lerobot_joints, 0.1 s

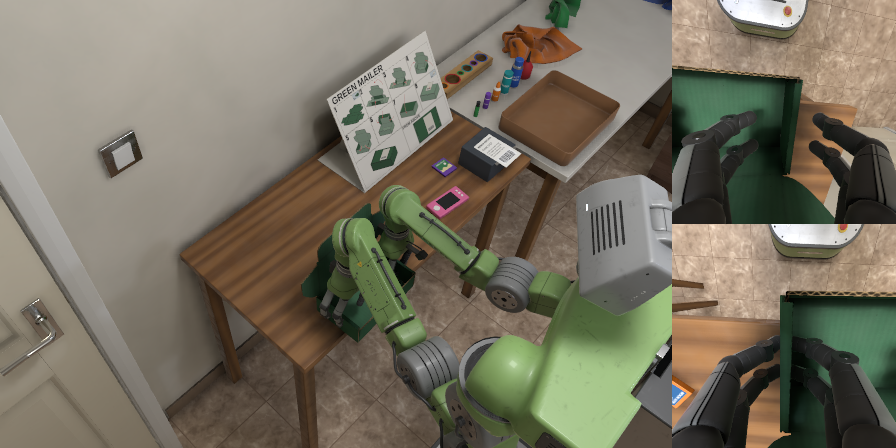R joints -11 -3 62 54 59 -148 -23, 523 -119 814, 0 -2 -100, -7 100 -2, 3, tips 19 -7 147, 18 12 144, -18 10 144, -18 -8 146. L joints -19 -6 89 26 50 -143 -12, 510 80 859, -1 11 -99, -9 99 11, 62, tips 18 39 146, 18 -39 147, -18 -39 147, -18 39 146. Torso joints 620. Base. Camera -10 659 2182, 42 -45 -79, -72 -69 0
{"right_j1.pos": -10.9, "right_j2.pos": -3.2, "right_j3.pos": 61.8, "right_j4.pos": 54.2, "right_j5.pos": 59.0, "right_j6.pos": -148.4, "right_j7.pos": -23.0, "right_grip.pos": 2, "right_thumb_x.pos": 18.8, "right_thumb_y.pos": -6.9, "right_thumb_z.pos": 147.4, "right_index_x.pos": 18.4, "right_index_y.pos": 11.7, "right_index_z.pos": 144.3, "right_middle_x.pos": -18.4, "right_middle_y.pos": 10.3, "right_middle_z.pos": 143.8, "right_ring_x.pos": -18.4, "right_ring_y.pos": -8.5, "right_ring_z.pos": 145.9, "left_j1.pos": -18.6, "left_j2.pos": -6.4, "left_j3.pos": 88.6, "left_j4.pos": 25.6, "left_j5.pos": 49.7, "left_j6.pos": -142.8, "left_j7.pos": -12.1, "left_grip.pos": 49, "left_thumb_x.pos": 18.4, "left_thumb_y.pos": 39.2, "left_thumb_z.pos": 146.3, "left_index_x.pos": 18.4, "left_index_y.pos": -38.8, "left_index_z.pos": 146.5, "left_middle_x.pos": -18.4, "left_middle_y.pos": -38.9, "left_middle_z.pos": 146.6, "left_ring_x.pos": -18.4, "left_ring_y.pos": 38.8, "left_ring_z.pos": 146.4, "t1.pos": 620.0, "forward.pos": 0.0, "left.pos": 0.0, "turn_left.pos": 0.0}

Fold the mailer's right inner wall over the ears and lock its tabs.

{"right_j1.pos": -10.9, "right_j2.pos": -3.3, "right_j3.pos": 61.9, "right_j4.pos": 54.3, "right_j5.pos": 59.1, "right_j6.pos": -148.3, "right_j7.pos": -23.1, "right_grip.pos": 0, "right_thumb_x.pos": 18.6, "right_thumb_y.pos": 19.1, "right_thumb_z.pos": 131.7, "right_index_x.pos": 18.4, "right_index_y.pos": -19.1, "right_index_z.pos": 127.4, "right_middle_x.pos": -18.4, "right_middle_y.pos": -19.4, "right_middle_z.pos": 127.0, "right_ring_x.pos": -18.4, "right_ring_y.pos": 22.5, "right_ring_z.pos": 126.1, "left_j1.pos": -14.2, "left_j2.pos": -10.7, "left_j3.pos": 94.7, "left_j4.pos": 25.6, "left_j5.pos": 56.5, "left_j6.pos": -141.3, "left_j7.pos": -9.5, "left_grip.pos": 65, "left_thumb_x.pos": 18.4, "left_thumb_y.pos": 49.2, "left_thumb_z.pos": 146.3, "left_index_x.pos": 18.4, "left_index_y.pos": -48.9, "left_index_z.pos": 146.5, "left_middle_x.pos": -18.4, "left_middle_y.pos": -49.4, "left_middle_z.pos": 146.6, "left_ring_x.pos": -18.4, "left_ring_y.pos": 49.0, "left_ring_z.pos": 146.4, "t1.pos": 620.0, "forward.pos": 0.0, "left.pos": 0.0, "turn_left.pos": 0.0}
